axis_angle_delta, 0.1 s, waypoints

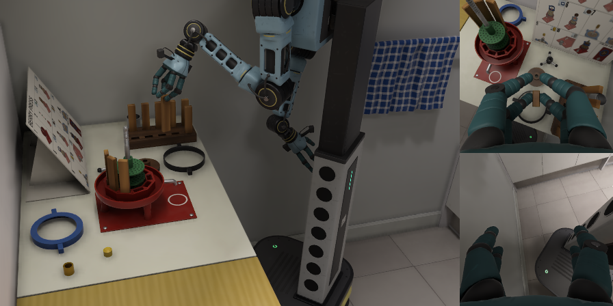R 45 -189 699, -51 -47 -72, -56 82 -13, 112, tips 19 -66 131, 19 66 131, -19 66 131, -19 -66 131. L 393 318 1084, 26 51 -82, 90 -43 2, 9, tips 19 12 131, 19 -13 131, -19 -12 130, -19 11 130. Base. Camera -548 1636 1857, 40 -76 -52, -88 -48 3

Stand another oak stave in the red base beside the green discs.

right position: -0.1 0.0 0.0; rotation: 0.50 -0.77 -0.41 0.7; ring: 0.0 0.0 0.0
left position: -4.0 8.6 2.8; rotation: 0.04 0.00 1.00 12.4; gripper: 0.9; index: 0.0 0.0 0.0; middle: 0.0 1.7 -0.8; ring: 0.0 -1.6 -0.8
base: 0.0 0.0 0.0
